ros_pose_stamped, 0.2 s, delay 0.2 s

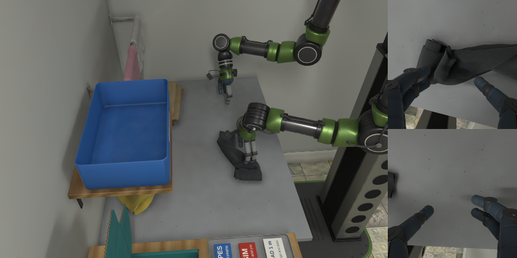R 433 -300 92, 0 0 -100, 17 -99 0, 60, tips 0 -39 145, 12 38 147, -12 37 146. L 397 36 79, -1 5 -100, 20 -98 -5, 70, tips 0 44 145, 12 -43 146, -12 -43 146. Base. Camera 599 876 1001, -1 -73 -68, -100 4 -3
right_pose: {position: {x: 0.4334, y: -0.2996, z: 0.0915}, orientation: {x: -0.996, y: -0.086, z: 0.000, w: 0.000}}
right_gripper: {position: 0.0595}
right_thumb: {thumb_x: 0.0000, thumb_y: -0.0388, thumb_z: 0.1452}
right_index: {index_x: 0.0115, index_y: 0.0383, index_z: 0.1468}
right_middle: {middle_x: -0.0115, middle_y: 0.0375, middle_z: 0.1463}
left_pose: {position: {x: 0.3972, y: 0.0356, z: 0.0791}, orientation: {x: -0.994, y: -0.103, z: 0.002, w: 0.025}}
left_gripper: {position: 0.0695}
left_thumb: {thumb_x: 0.0000, thumb_y: 0.0438, thumb_z: 0.1454}
left_index: {index_x: 0.0115, index_y: -0.0429, index_z: 0.1463}
left_middle: {middle_x: -0.0115, middle_y: -0.0428, middle_z: 0.1465}
base: {forward: 0.0000, left: 0.0000, turn_left: 0.000}

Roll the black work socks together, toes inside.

right_gripper: {position: 0.0599}
right_thumb: {thumb_x: 0.0000, thumb_y: -0.0390, thumb_z: 0.1451}
right_index: {index_x: 0.0115, index_y: 0.0383, index_z: 0.1461}
right_middle: {middle_x: -0.0115, middle_y: 0.0378, middle_z: 0.1463}
left_pose: {position: {x: 0.3977, y: 0.0380, z: 0.0806}, orientation: {x: -0.994, y: -0.103, z: -0.007, w: -0.041}}
left_gripper: {position: 0.0712}
left_thumb: {thumb_x: 0.0000, thumb_y: 0.0444, thumb_z: 0.1453}
left_index: {index_x: 0.0115, index_y: -0.0434, index_z: 0.1463}
left_middle: {middle_x: -0.0115, middle_y: -0.0434, middle_z: 0.1465}
